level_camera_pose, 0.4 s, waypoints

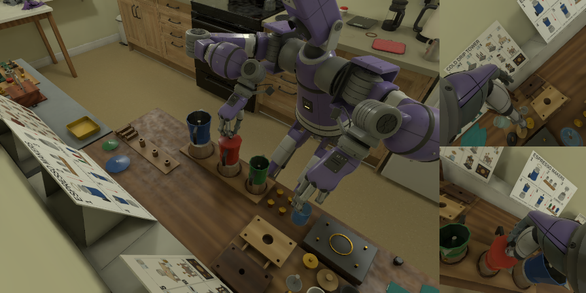R 41 620 710, 0 100 -6, -77 -4 -64, 14, tips 16 30 124, 23 57 125, 6 63 125, -11 43 55. L 225 529 378, 0 100 0, 81 0 59, 93, tips 15 7 125, 24 -101 125, 6 -101 125, -10 -40 66. Base. Camera 832, 0 70 72, 100 0 0
R510655428500600494423496436014t500500500i500500500m500500500r500500500 L556632345500600500581500559093t500500500i500500500m500500500r500500500 B500500500

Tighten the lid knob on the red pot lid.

R510656428500600494429496429001t498511497i499499500m500492497 L556632345500600501580500560093t500499500r500500499
